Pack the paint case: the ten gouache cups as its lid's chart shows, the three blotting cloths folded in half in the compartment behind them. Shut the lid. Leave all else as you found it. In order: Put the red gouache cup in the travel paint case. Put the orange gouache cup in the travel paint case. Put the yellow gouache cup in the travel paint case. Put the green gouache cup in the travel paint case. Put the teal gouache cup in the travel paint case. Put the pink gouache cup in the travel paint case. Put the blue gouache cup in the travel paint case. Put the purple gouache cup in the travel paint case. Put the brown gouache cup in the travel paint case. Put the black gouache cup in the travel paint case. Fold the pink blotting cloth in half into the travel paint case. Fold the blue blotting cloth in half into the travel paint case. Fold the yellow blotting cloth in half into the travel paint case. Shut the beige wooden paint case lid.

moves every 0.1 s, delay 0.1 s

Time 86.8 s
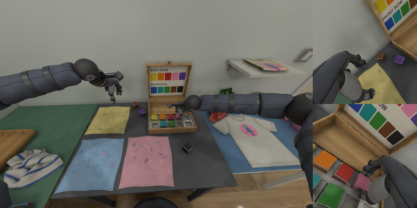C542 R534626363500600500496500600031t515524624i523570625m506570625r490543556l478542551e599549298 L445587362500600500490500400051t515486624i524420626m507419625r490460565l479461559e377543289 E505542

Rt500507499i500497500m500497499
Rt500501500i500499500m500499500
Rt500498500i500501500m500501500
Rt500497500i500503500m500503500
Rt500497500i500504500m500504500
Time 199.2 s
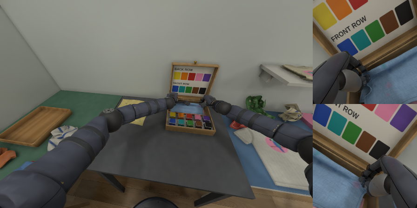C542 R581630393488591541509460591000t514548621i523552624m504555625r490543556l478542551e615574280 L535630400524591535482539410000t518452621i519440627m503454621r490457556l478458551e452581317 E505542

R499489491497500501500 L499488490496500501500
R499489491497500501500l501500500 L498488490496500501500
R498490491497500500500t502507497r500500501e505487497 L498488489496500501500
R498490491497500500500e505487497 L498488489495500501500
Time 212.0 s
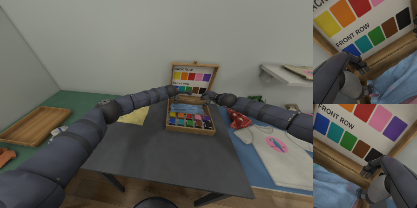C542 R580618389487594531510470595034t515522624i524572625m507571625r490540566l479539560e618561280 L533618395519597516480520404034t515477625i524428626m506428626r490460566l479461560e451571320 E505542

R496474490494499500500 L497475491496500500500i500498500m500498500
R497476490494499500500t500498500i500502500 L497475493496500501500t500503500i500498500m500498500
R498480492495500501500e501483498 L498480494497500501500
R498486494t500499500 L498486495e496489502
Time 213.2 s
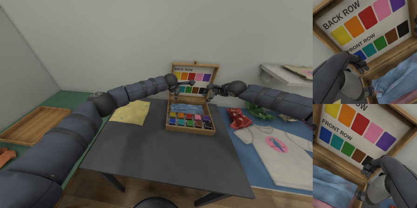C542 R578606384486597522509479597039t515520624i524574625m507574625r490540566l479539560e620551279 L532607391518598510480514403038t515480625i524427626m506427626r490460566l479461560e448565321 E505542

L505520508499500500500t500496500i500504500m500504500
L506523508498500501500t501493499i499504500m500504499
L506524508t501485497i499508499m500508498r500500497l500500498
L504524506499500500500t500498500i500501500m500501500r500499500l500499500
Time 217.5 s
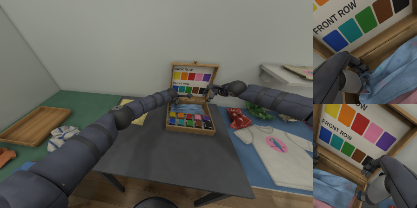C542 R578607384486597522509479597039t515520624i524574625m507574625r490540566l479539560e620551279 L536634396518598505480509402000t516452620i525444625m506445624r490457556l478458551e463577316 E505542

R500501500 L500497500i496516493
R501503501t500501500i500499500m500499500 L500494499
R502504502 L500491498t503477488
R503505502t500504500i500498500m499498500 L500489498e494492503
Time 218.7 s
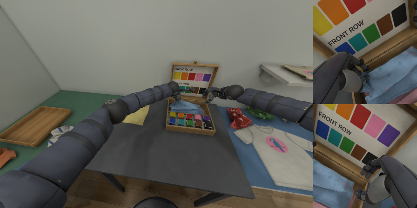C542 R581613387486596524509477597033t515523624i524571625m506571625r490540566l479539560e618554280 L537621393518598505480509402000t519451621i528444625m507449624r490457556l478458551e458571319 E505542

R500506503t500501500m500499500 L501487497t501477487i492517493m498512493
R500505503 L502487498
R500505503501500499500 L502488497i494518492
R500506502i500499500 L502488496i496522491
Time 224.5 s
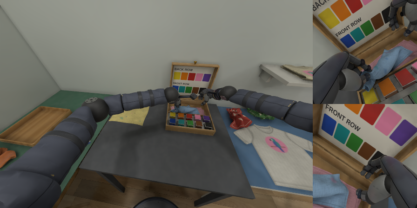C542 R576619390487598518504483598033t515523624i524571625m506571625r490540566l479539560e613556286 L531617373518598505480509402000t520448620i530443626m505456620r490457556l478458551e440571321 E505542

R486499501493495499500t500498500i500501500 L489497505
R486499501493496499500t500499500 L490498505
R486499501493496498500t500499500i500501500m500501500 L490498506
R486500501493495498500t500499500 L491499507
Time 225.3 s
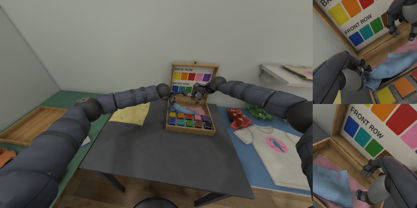C542 R564619390491599494489505599038t515520624i524573625m506573625r490540566l479539560e600554297 L522616379518598505480509402000t520448620i530443626m505456620r490457556l478458551e433570320 E505542

R487500500494496498500 L494499505e497494501
R490500500495497499500 L495499504e498495501
R494500500497498500500 L496499503
R498500500
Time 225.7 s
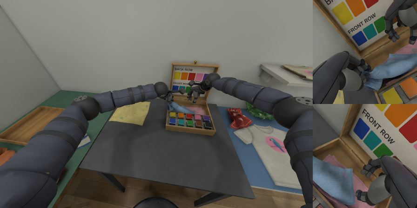C542 R559619390493599486485513598039t515520624i524574625m506574625r490540566l479539560e596554300 L520615381518598505480509402000t520448620i530443626m505456620r490457556l478458551e432569320 E505542

hold
hold
L500498498500501500500
R501499500 L499495497
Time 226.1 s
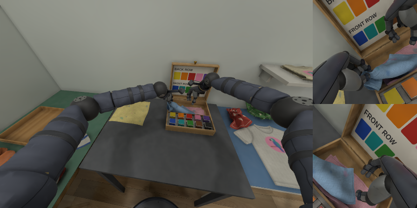C542 R559619390493599485484514598039t515520624i524574625m506574625r490540566l479539560e595555300 L519615381518598505480509402000t520448620i530443626m505456620r490457556l478458551e432569320 E505542

R501498499501501500500 L497490494501502500500
R501497498 L496486491501503500500
R502497497502501501500 L495483488501504500500
R502497498502501501500 L494481487501504500500
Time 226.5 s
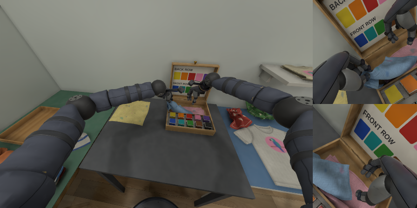C542 R559618390493599487485512598039t515520624i524574625m506574625r490540566l479539560e597554299 L518609378518598506476510403000t520448620i530443626m505456620r490457556l478458551e428567320 E505542

R503498498502502501500 L494480486501505500500
R502498498502502501500e505495497 L494479487500505500500
R502497497502502501500 L494480486500505500500
R503496497502502501500 L494481485501505500500
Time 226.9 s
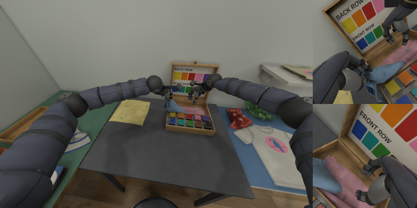C542 R560618389491599489487509599039t515520624i524574625m506574625r490540566l479539560e599553298 L515602373518598506470511405000t520448620i530443626m505456620r490457556l478458551e423564319 E505542

R503496496502502501500 L495482484501505499500
R502496495502502501500 L495482484501505499500
R502497494503502501500 L495483483501505500500e488490497
R503496493 L495484481501505500500e486491496
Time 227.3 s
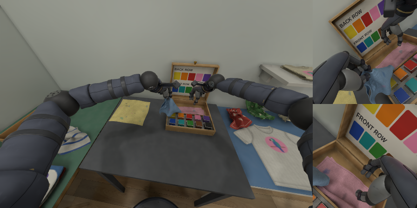C542 R561616387489599493490506599039t515520624i524574625m506574625r490540566l479539560e602551295 L513594366520598506463513408000t520448620i530443626m505456620r490457556l478458551e417561318 E505542

R503496492502502501500 L495485480501505499500e488493496
R503495492503502501500 L496486480501506499500e489493496
R502495492503502501500 L496486480501506499500
R502495492502502501500 L496486480501506499500
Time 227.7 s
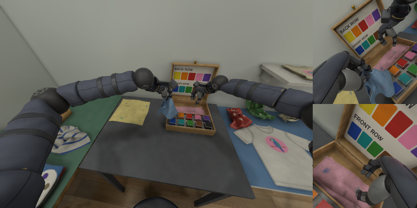C542 R562614384488599498493502600039t515520624i524574625m506574625r490540566l479539560e607550292 L511587357521598506456515412000t520448620i530443626m505456620r490457556l478458551e412557316 E505542

R502496490502503501500 L496487479501506500500
R502495489503503501500 L495489479500505500500
R502495487503502501500 L496490478500505500500
R501495484502502501500 L496492477500506500500
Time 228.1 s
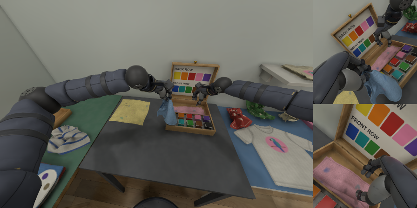C542 R563612380487599502497498600039t515520624i524574625m506574625r490540566l479539560e611548288 L509582348522597506449517416000t520448620i530443626m505456620r490457556l478458551e407555314 E505542

R501495481502503502500e513493485 L496494477500506500500
R501494480502503502500 L496496476500506499500
R500495478502502501500 L496497476500505500500
R500495477502502501500 L497499476500505500500m500505497
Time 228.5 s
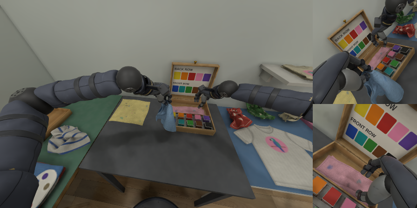C542 R563609371485599507501494600039t515520624i524574625m506574625r490540566l479539560e618546280 L507580337523597504441517421000t520448620i530443626m505456620r490457556l478458551e402554312 E505542

R500496479501502501500 L497499478500505500500e493498496
R500497482501502501500 L497500481500505500500e494497496
R500498487 L498500487e494496497
R500499492500501501500 L499500493499502500500e498500499
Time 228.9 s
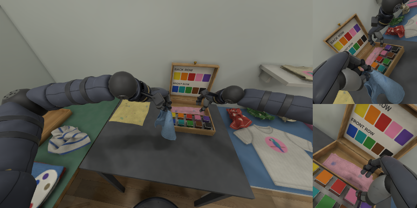C542 R563608363484598509504491600039t515520624i524574625m506574625r490540566l479539560e622546274 L506580329523597504437518425000t520448620i531443626m505456620r490457556l478458551e400553311 E505542

R500499497 L500499497e500502500
R500499499500500500500 L500500499
hold
hold
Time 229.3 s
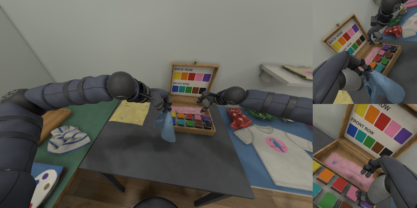C542 R563608362483598509505492600039t515520624i524574625m506574625r490540566l479539560e623546273 L506580328523597502436517425000t520448620i531443626m505456620r490457556l478458551e399554310 E505542

hold
hold
hold
hold
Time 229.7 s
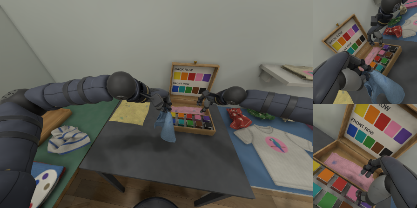C542 R563608362483598509505492600039t515520624i524574625m506574625r490540566l479539560e623546273 L506580328523597502436517425000t520448620i531443626m505456620r490457556l478458551e399554310 E505542

hold
hold
hold
hold
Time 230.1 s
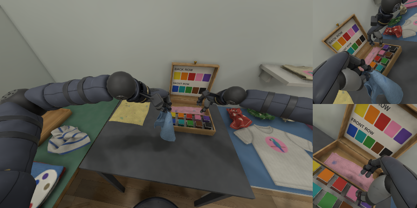C542 R563608362483598509505492600039t515520624i524574625m506574625r490540566l479539560e623546273 L506580328523597502436517425000t520448620i531443626m505456620r490457556l478458551e399554310 E505542

hold
hold
R500500500
hold
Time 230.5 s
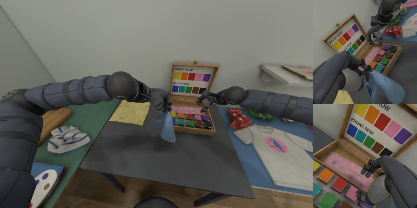C542 R563608362483598509505492600039t515520624i524574625m506574625r490540566l479539560e623546273 L506580328523597502436517425000t520448620i531443626m505456620r490457556l478458551e399554310 E505542

hold
hold
hold
hold
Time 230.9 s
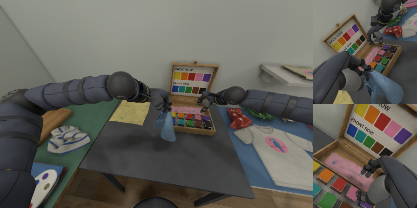C542 R563608362483598509505492600039t515520624i524574625m506574625r490540566l479539560e623546273 L506580328523597502436517425000t520448620i531443626m505456620r490457556l478458551e399554310 E505542

hold
hold
hold
hold
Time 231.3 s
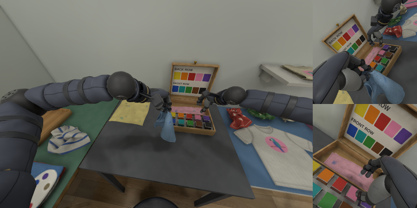C542 R563608362483598509505492600039t515520624i524574625m506574625r490540566l479539560e623546273 L506580328523597502436517425000t520448620i531443626m505456620r490457556l478458551e399554310 E505542

hold
hold
hold
hold
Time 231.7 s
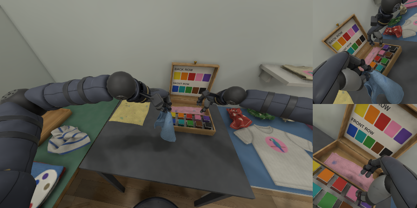C542 R563608362483598509505492600039t515520624i524574625m506574625r490540566l479539560e623546273 L506580328523597502436517425000t520448620i531443626m505456620r490457556l478458551e399554310 E505542

hold
hold
R498500499 L498501500
R496500498 L496503500501499500500
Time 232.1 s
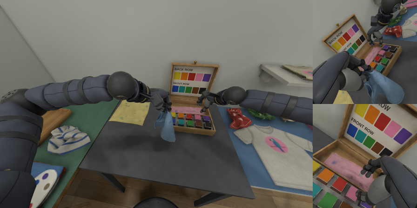C542 R563608362483598509505492600039t515520624i524574625m506574625r490540566l479539560e623546273 L506580328523597502436517425000t520448620i531443626m505456620r490457556l478458551e399554310 E505542

R492500497500499500500 L492506501
R489499495 L488509501500498500500
R485499494499499499500 L484511501499497500500
R483500493499498499500 L483512501500497500500
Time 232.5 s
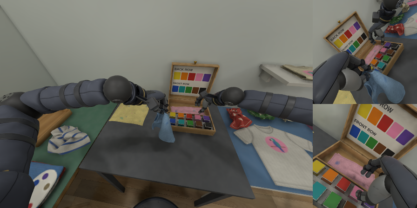C542 R560608360483598509504492600039t515520624i524574625m506574625r490540566l479539560e622546274 L502583328523597503438517424000t520448620i531443626m505456620r490457556l478458551e396556308 E505542

R483500493499498499500 L482512502500497500500
R484501493 L483513504500497500500
R484500493499499499500 L484513504500496500500
R483501493 L484513505499496500500
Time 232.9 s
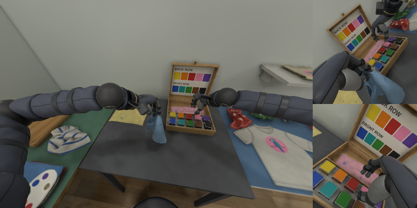C542 R553608358484599507502493600039t515520624i524574625m506574625r490540566l479539560e620546277 L494588329523597505441517421000t520448620i531443626m505456620r490457556l478458551e390559304 E505542

R483501494499499500500 L484513506499496500500e487502488
R482501494499499500500 L484513507500495501500
R483500493 L484513508500495501500
R483501493499499499500 L484513508499495500500
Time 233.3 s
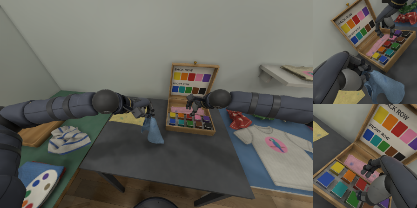C542 R545609355485599506500494600039t515520624i524574625m506574625r490540566l479539560e618546281 L488595332522597505447516417000t520448620i531443626m505456620r490457556l478458551e384561299 E505542

R483501494 L484513508499495500500
R482501494 L485512507500496501500
R483500493499499500500 L485513507499496501500
R483501493 L485513508499495500500
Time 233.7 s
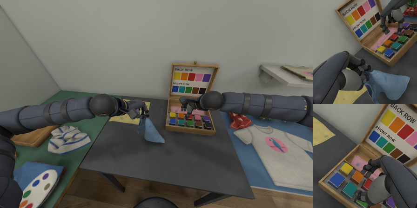C542 R538609352486599505499495600039t515520624i524574625m506574625r490540566l479539560e614545284 L481600336521598506452515413000t520448620i531443626m505456620r490457556l478458551e380563294 E505542

R483501494 L485513508500495500500
R482502495500499500500 L484513507500495500500
R482503495 L484513508499495500500
R482503495499499500500e486498511 L485513508499496501500
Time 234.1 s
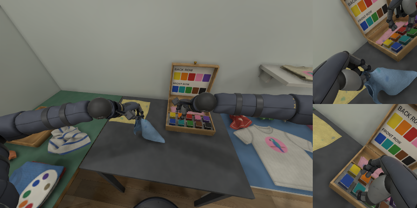C542 R530610350486599504498496600039t515520624i524574625m506574625r490540566l479539560e610546288 L474606339521598506459514410000t520448620i531443626m505456620r490457556l478458551e377565290 E505542

R483504496 L486513509500496501500
R482504496 L486513509500496500500
R482505496500499500500 L486513509499495500500
R482506497 L486513509499495500500
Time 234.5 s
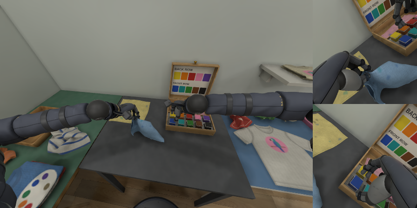C542 R521611347486599503497497600039t515520624i524574625m506574625r490540566l479539560e603545294 L467612344519598507466513407000t520448620i531443626m505456620r490457556l478458551e374567286 E505542

R482506498499499500500 L486514508499496500500
R482506498 L486513509500496500500
R482506497 L486513509500496501500e497499496
R482506497 L486514509499495501500i489520491
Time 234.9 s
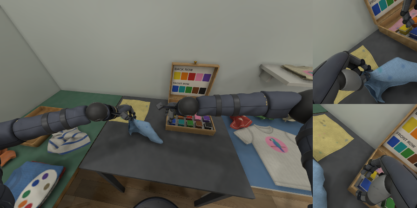C542 R513614346486599502496498600039t515520624i524574625m506574625r490540566l479539560e597547299 L461618347518598507471512405000t520448620i531442626m505456620r490457556l478458551e373568283 E505542

R482506497500499500500 L486513509499495500500
R482506497 L486514509500496500500i491522490
R483505498 L487512508500496500500i495524490
R486505498 L489510507
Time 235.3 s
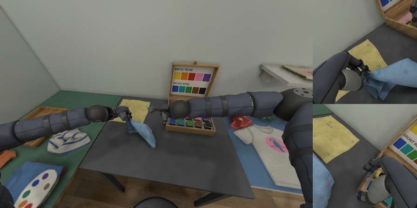C542 R506617345486599501495498600039t515520624i524574625m506574625r490540566l479539560e592549302 L455623351518598507477511403000t520448620i524439627m505456620r490457556l478458551e372568282 E505542

R491503498499499500500 L493506505500498500500i495525490
R495502499 L496504503
L498502501500499500500
Li489521491
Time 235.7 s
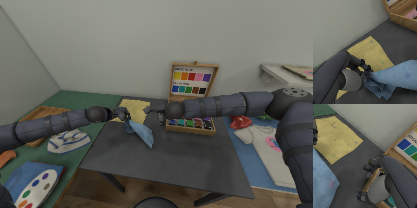C542 R503618345486599500494499600039t515520624i524574625m506574625r490540566l479539560e588550304 L453626353518598507480511403000t522448620i531442627m505456620r490457556l478458551e372569281 E505542

hold
R500500499 Li491522490
Li496525489
R500500500
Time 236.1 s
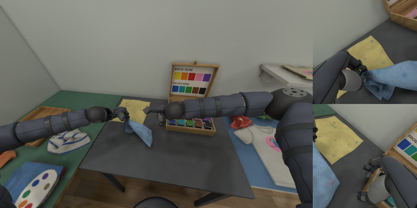C542 R503618345486599500494499600039t515520624i524574625m506574625r490540566l479539560e588550304 L452626353518598507480511403000t520448620i518437627m505457620r490457556l478458551e372569281 E505542

Li501528489
hold
hold
Li494527489
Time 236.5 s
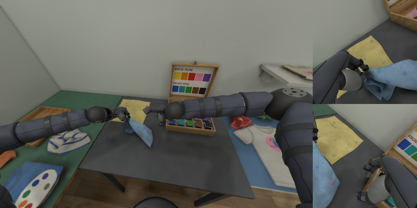C542 R503618345486599500494499600039t515520624i524574625m506574625r490540566l479539560e588550304 L452626353518598507480511403000t523448620i526438628m505459618r490457556l478458551e372569281 E505542

hold
hold
hold
hold
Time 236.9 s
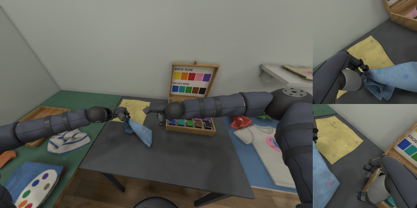C542 R503618345486599500494499600039t515520624i524574625m506574625r490540566l479539560e588550304 L452626353518598507480511403000t521448620i525438628m505460618r490457556l478458551e372569281 E505542

hold
R498500499 L499500499
R496501499500501500500 L498500499
R492503499500502500500 L495501499
R488504498500503500500 L493502499
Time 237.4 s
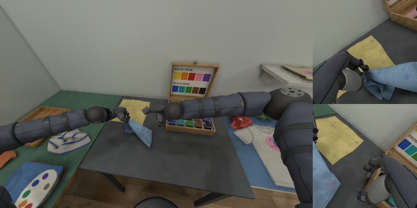C542 R501618345486599501495499600039t515520624i524574625m506574625r490540566l479539560e587550304 L452626353518598507480511403000t521448620i525438628m505460618r490457556l478458551e372569281 E505542

R486504497500503500500 L492502498
R486504498500503500500 L492502498
R486504498499503501500 L492502498
R486505497499503501500 L492502498
